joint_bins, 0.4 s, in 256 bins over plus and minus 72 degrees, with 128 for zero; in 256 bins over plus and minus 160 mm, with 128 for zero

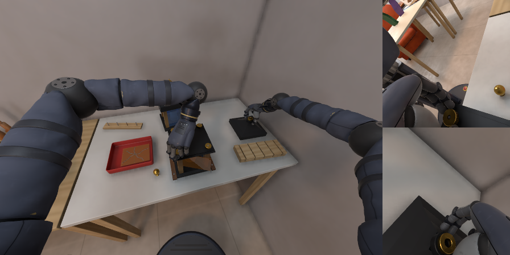R joints 86 43 -105 57 100 -36 -5, 716 -352 75, 1 -1 -100, 96 27 1, 47, tips 15 16 124, 24 77 126, 7 78 125, -10 40 66, -22 39 60. L joints 99 12 -102 87 126 -107 -134, 415 48 181, -1 0 -100, 87 -49 0, 24, tips 15 -27 124, 24 -66 125, 6 -66 125, -10 -41 66, -21 -39 60. Torso joints 695. Base. Head 0 45. Camera 132 -1 589, 71 0 -71, 0 -100 0

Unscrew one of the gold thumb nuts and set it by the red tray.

128 128 128 129 128 128 128 125 128 128 128 128 128 128 128 128 128 128 128 128 128 128 128 128 128 128 129 128 129 128 3 134 91 106 125 147 120 127 146 119 128 128 126 128 128 126 128 128 128 128 128 128
